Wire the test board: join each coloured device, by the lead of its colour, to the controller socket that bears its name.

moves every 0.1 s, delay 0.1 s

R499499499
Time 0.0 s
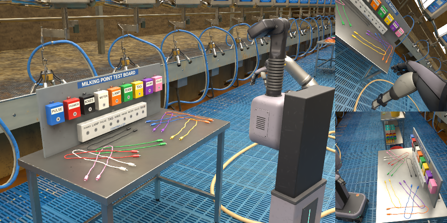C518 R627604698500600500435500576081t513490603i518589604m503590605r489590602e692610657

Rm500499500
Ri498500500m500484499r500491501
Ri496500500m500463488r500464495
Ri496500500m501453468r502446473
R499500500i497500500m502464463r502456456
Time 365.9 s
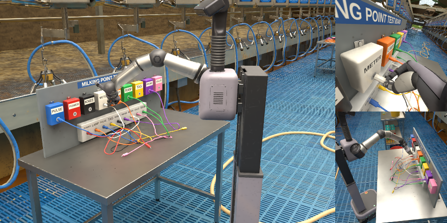C518 R418632702452580536559499581000t511533604i514547606m506536557r491535551e489561659

R487500504
R487501504
hold
R492502502
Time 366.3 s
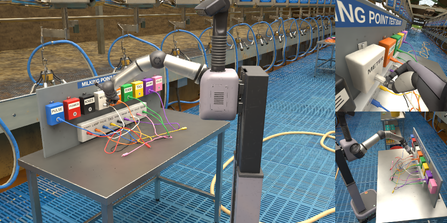C518 R417631702452580536559499581000t512535604i513548606m506536557r491535551e488563659

R497503502
R503504501
R504503501
hold
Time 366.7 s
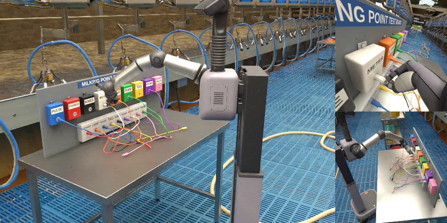C518 R418632702452580536559499581000t513535604i514546606m506536557r491535551e489560659

hold
hold
R500501499t500505498m500500501r500500501
Rt500498500i500500499m500500502r500500502
R501501498t499486501i498513500m499500504r500499503
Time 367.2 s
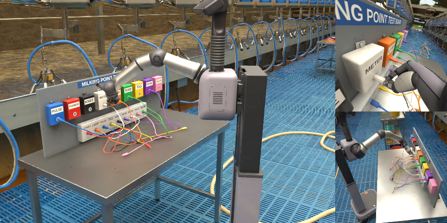C518 R418632702451580536559500581000t514534604i514545605m506536558r491535552e489560659

R502500497500499500500t499478501i498521500m499500504r500499504
R508495493500497500500t499479500i499521500m500500502
R515490487500492501500i500512500m500500502
R524490479500483501500t500495500m500500501
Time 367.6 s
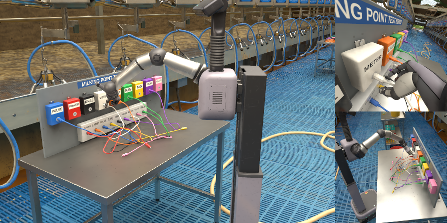C518 R420631700450580533555500583026t513513604i513567605m505536562r492534556e491556658

R529495472501474501500i500501500e523458475
R530503468501466501500e523464467
R528509467501462500500e520473472
R526515469500463499500e515482483
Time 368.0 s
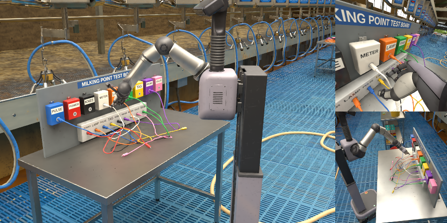C518 R430632688439578510514499599028t513511605i513568605m505536562r492534556e499542648

R524519471499465499500e510487508
R523523469499466499500e505493532
R523527464499464500500e501500547
R524533458499465501500e494511544
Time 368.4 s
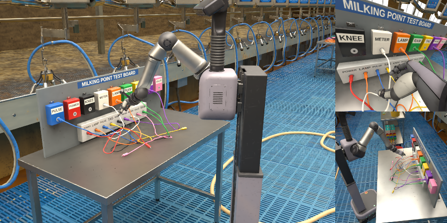C518 R439641676441579483472499596028t513511605i513568605m505536562r492534556e501539656

R526539454499468501500
R527544452499474501500
R527548452499479501500
R524550456499483501500
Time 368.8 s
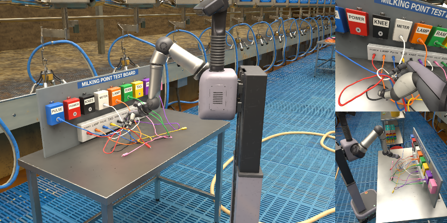C518 R447655660448579467446500584028t513511605i513568605m505536562r492534556e495550664

R519549462499486501500
R511542471499488500500
R505533481500490500500
R500521490
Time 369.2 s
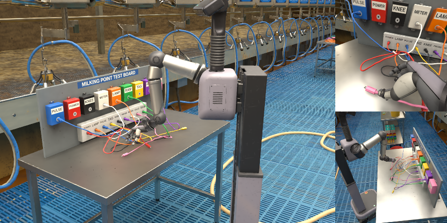C518 R452671649454578458433500574028t513511605i513568605m505536562r492534556e488566662

R500510496500497500500
hold
hold
R500500499t500501500i500499500
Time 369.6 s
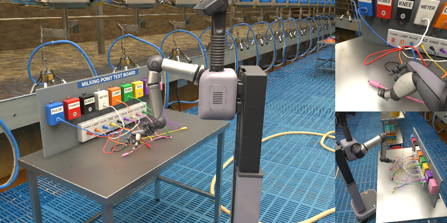C518 R452673648455578457431500572028t513511605i513568605m505536562r492534556e487568661

R496505495t500506500i500495500
R492511490500499500500
R490516487500498500500i500495500
R489518486500498501500t500505500i500495500
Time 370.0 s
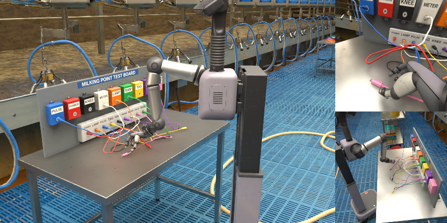C518 R449678645455578456430500571020t513517605i513562605m505536562r492534556e486572660

R490516488500498501500t500505500i500495500
R493511490t500505500i500495500
R497506494500499500500t500505500i500495500
Rt499505500i499495500
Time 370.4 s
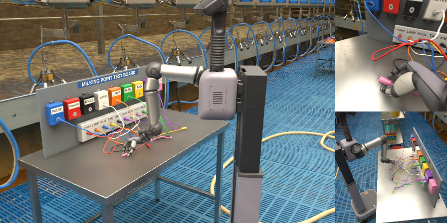C518 R447681642455577455429500570013t514522605i513557606m505536562r492534556e485577658

Rt499505500i500495500
R500502499t499506500i500494500
Rt498506500i500493500
Rt498506499i500493499
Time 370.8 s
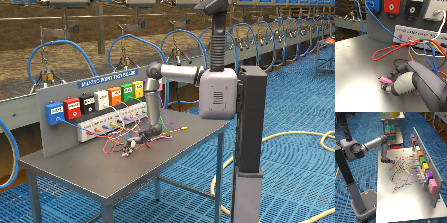C518 R446681642455577455429499570005t514527605i513553606m505536562r492534556e485577658

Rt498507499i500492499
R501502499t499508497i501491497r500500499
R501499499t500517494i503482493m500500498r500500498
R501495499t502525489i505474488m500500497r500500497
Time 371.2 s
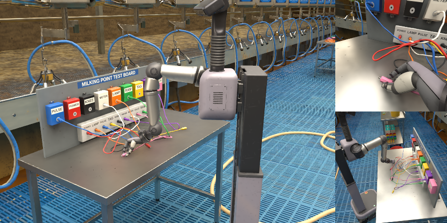C518 R446681642455577455429499570002t514529605i513551606m505536562r492534555e485576658

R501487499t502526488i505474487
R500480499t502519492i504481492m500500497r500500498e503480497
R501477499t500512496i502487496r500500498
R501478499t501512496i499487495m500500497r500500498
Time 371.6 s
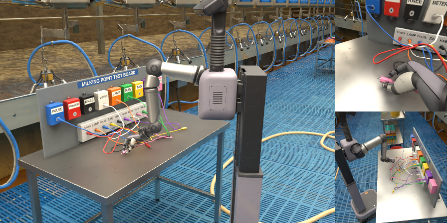C518 R446675642456578455429500570001t512530604i520550606m505537558r492534552e486571657

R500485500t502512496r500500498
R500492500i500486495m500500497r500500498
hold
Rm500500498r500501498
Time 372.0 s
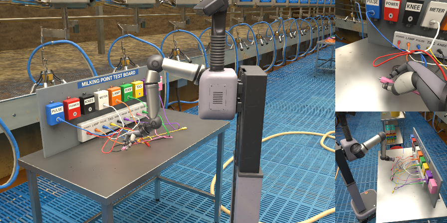C518 R446672642456578455429500570002t512529605i513551606m505537555r492534549e487567657

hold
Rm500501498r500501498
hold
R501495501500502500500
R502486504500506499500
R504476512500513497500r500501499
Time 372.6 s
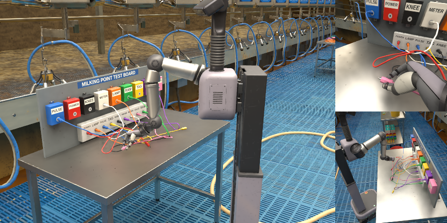C518 R447670643455578456431500572003t512529605i513551606m505538553r491535547e487565657

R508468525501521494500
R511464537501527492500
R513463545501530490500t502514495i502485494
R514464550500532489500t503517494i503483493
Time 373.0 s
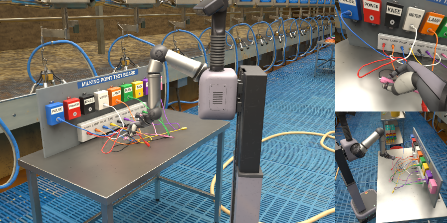C518 R450657657451583474460505591003t512529605i513550606m505538553r491536546e493551658

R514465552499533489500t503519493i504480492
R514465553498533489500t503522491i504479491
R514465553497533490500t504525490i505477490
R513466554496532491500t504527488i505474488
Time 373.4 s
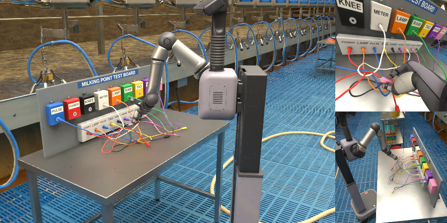C518 R455646675454588489495510599002t511529604i513550606m505538553r491536546e503537656

R514467556495531493500
R516470560494528494500i505474487
R520474564494526495500t504520492i504480491
R523479567496522497500t503513496i502487495m500500499
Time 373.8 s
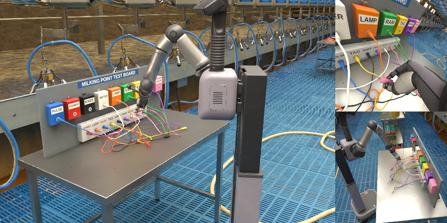C518 R461634700459591499535517592002t511529605i513550606m505538553r491536546e513530667

R525483568497519499500
R527486568499515501500t502514495i502485495
R528490568500512502500t502514496i502487496e522502532
R529494569502509503500t502515495i503485495e519504527
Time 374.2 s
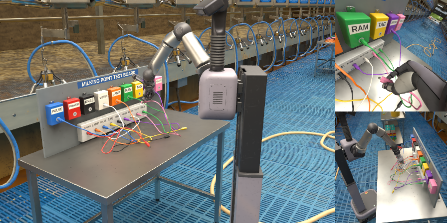C518 R471630725459591504551519584003t512529605i513551606m505538552r491536546e522530682

R529497569503507504500t502517494i503483493e517506525
R530498569504505505500t502519493i503480492e516508526
R531500569504503506500t503522491i503478490e515511526
R531501569504503506500t503524490i503476489e515513527
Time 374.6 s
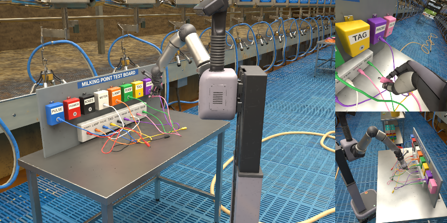C518 R480630747454588510554519582002t511529605i517550606m505538552r491536546e529533691

R531501569504502506500t505526488i501474487e515517528
R530501569504503506500t507526488e510519526
R529501569505503506500e513523529
R527501570505503506500e519529533
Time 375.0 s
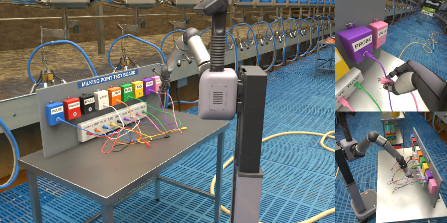C518 R491630773448584515555520581002t510530604i515550606m505538552r491536546e534539702

R525502571505503505500e523536536
R519502570504504505500e525544536
R510503565504505505500e521551534
R500503554503505504500e512553527
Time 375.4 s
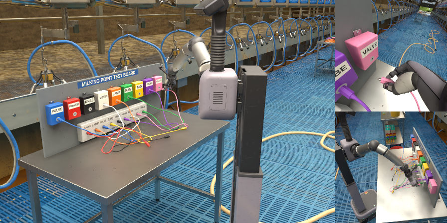C518 R498632798444580521557520579002t510530604i515550606m505538552r491536546e543554714

R491503538501506503500t508526488e499546517
R489501522e493533510
R492500509500503501500e494518504
Re496507501
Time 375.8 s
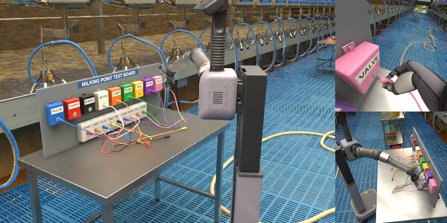C518 R495633809443578524561521576002t513529605i514550606m505538552r491536546e542567719

Rt505520492i502480492
R500498498t504513496i501487496
Ri500487495
Rt502513496
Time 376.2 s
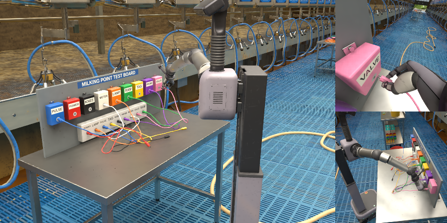C518 R495633809443578525562521576003t516529605i514551606m505538552r491536546e542567719

Rt500513496
R500499498
R497502498
R494504499
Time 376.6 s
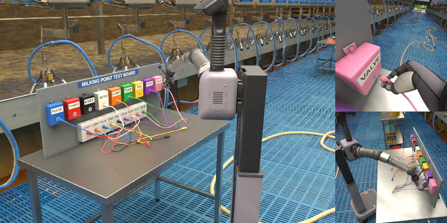C518 R495633809443578525561521576003t516528605i513550606m505538552r491536546e541567719

R494503500
R495501501t498514495
R496499501
R496497501
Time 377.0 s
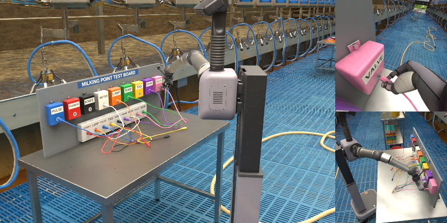C518 R493634810443578525562521576003t514529605i513551606m505538552r491536546e540570719

R496496500
R496496500t501514495i503485494
Rt502516494i504482493m500500501
Rt502518493i504479492
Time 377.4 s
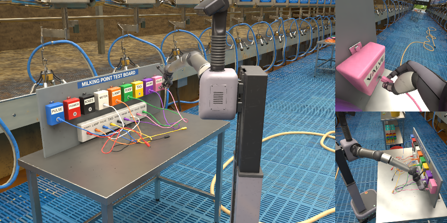C518 R492633810443578525562521576002t512530604i514551606m505538552r491536546e539571720

Rt503520492i503477490
Rt503522490i502474488
R499498498t505525489i506473487
Ri505473487
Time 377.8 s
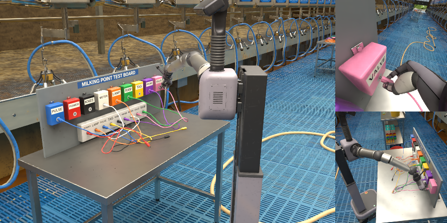C518 R492633811443578525562521576002t512530604i513551606m505537553r491536546e539571720

Rt505526488i506471486
R497497499t505528486i506470484
R495496500
R493496501
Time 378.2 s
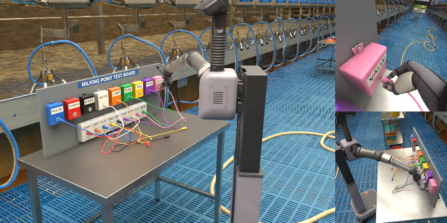C518 R491633811443578525562521576001t511530604i513551606m505537553r491536546e539571720

R491497501
R491497501
R491497500
hold
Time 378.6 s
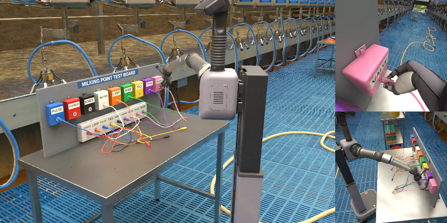C518 R490633812443578525562521576001t510531604i513551606m505538553r491536546e537573720

R494498499
R497498498
R500498497
R501499496
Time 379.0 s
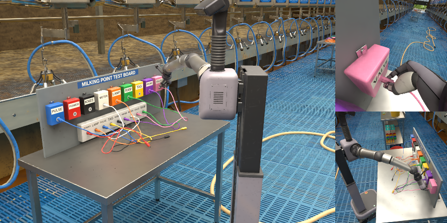C518 R490633812443578525562521576001t511531604i513551606m505538553r491536546e537573720

hold
hold
hold
Rt505524489i505473487
R500498497t502510496i502488496
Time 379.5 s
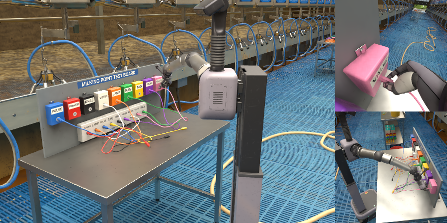C518 R490633811443578525562521576001t512531604i513551606m505538553r491536546e538572720

Rt500499500i500501500
R501497496t500498500i500502500
R506493491501502500500t500497500i500502500
R512490484501506499500t500496500i500502500
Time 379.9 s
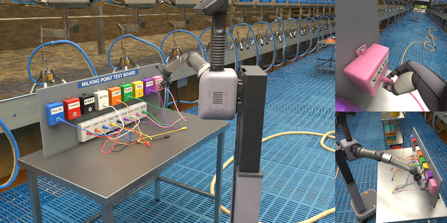C518 R490633811443578525562521576005t512529604i513555606m505538553r491536546e539570719

R518490471501515499500t500490500i500508499m500500502r500499503
R523493460502523498500t500484500i499515498m500499506r500499504
R523498452502531498500i499513498m500498506r500500505
R520504448503535497500i500506499m500499506r500499505
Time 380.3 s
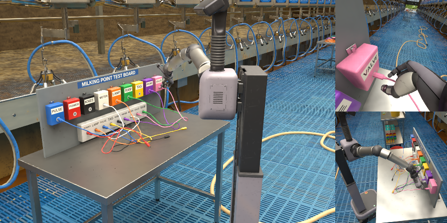C518 R497630801450578537575519563022t512517604i513566605m505537557r492535550e534553712

R516510447502537496500i500499500m500500504r500499504
R514514447502537496500r500499503
R512517447501537496500
R511520447501537496500r500500501
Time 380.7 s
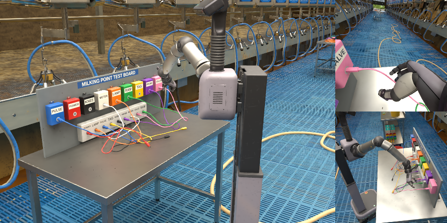C518 R503633783474578557596514524028t512511604i512568605m505536562r492534554e522549703

R510524448500537496500m500500501r500500501
R509527449500537496500
R510530450499537496500
R510532451499536496500
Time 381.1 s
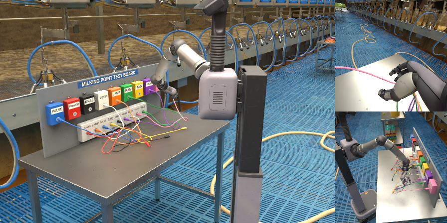C518 R508642766505578563597510480028t512511604i512568605m505536562r492534555e514555701

R510534452498536496500
R510535454498535496500
R511537456497535497500e498536513
R512539458498534497500e510538520
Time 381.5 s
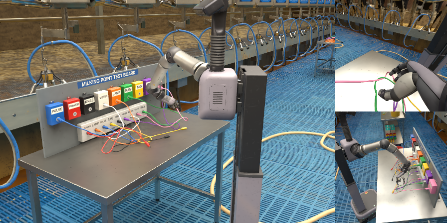C518 R512654749535578552579505440028t512511604i512568605m505536563r492534555e510567704

R513538464498531498500e517539524
R512536472498527498500e518539521
R510530483498520499500e516533515
R508524492499513500500e512528511
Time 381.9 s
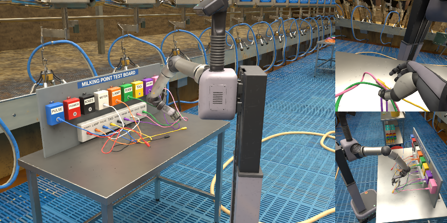C518 R517668736554577534552501415028t512511604i512568605m505536563r492534555e515580711

R505514497
R503506499
hold
R501499499500500500500
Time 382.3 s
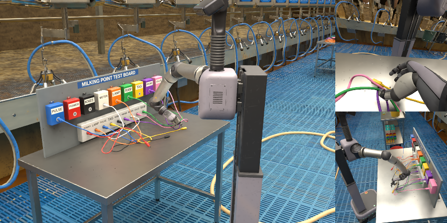C518 R519673735556577529545500411028t512511604i512568605m505536563r492534555e517584712

hold
R500498499t500504500i500496500
R496493498499500500500t500512500i500488500
R493486496
R491482493t501507499i501494499m500500499
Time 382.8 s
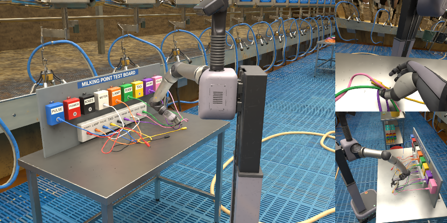C518 R518672735557578528545500411019t512517604i512561605m505536563r492534555e517583712

R491481490t501500500i500498500m500501500
R498486487500501500500t500502500i500497500
R506494485t501513497i502486497m500500498r500500498
R514505489t500501500i500499500m500499500r500499500
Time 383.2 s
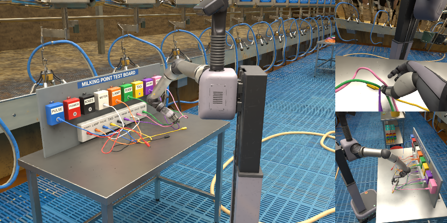C518 R516666730557578528544500410008t513524604i513553604m505537562r492534555e519578713

R517512495t501511497i501490497m500500499r500500499
R518518502t500496502i499506502m500500501r500500501
R517520507t499496502
R515520510t499493502i499507502
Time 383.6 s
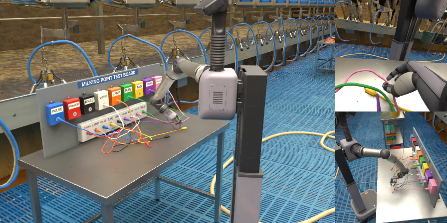C518 R522672730557578527544499410007t512525604i513552605m505536562r492534555e520581714

R511518512
R508515512
R505512512t501500500
R503510510t501501500
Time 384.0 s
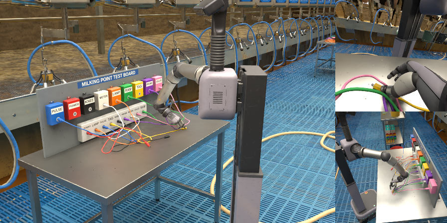C518 R525678735557578527544499410012t512521605i513555605m505537562r492534555e520587714

R502509508
R501507505t501502500
R500505502
R500503500t501502499
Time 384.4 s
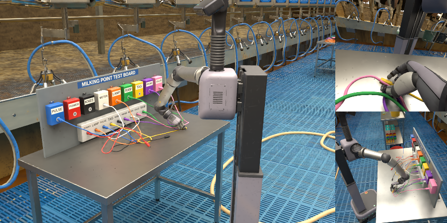C518 R526681737557578527544499410011t513522605i513555605m505537562r492534555e519591713

hold
Rt499501499
Rt498501500
R500501500
hold
Rt498503500i500496500
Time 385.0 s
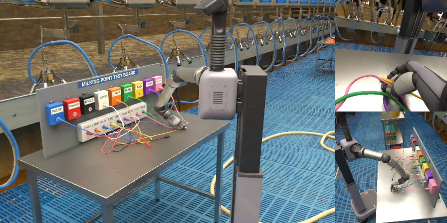C518 R526681738557578527544499410009t514524605i513555605m505537562r492534555e519591713

Rt498504500
Ri500495500
Rt498505500i500494500
Rt498505500i500494500
Rt499506498i501493498
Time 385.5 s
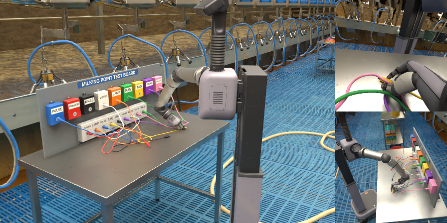C518 R526681737557578527544499410005t514527605i513551606m505537562r492534555e519591713

Rt500517494i503483493m500500498r500500498
Rt502526489i505474488m500500497
Rt502529488i505473487r500500497
Rm500500497
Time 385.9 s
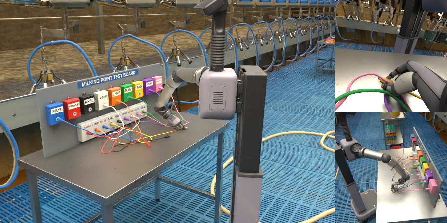C518 R526681738557578527544499410002t514528605i513549606m505537559r492534553e519591713

Rr500500498
Rm500500497r500500498
R501501499
R501498499m500500497r500500498
R501494499
R501486499m500500498r500501498
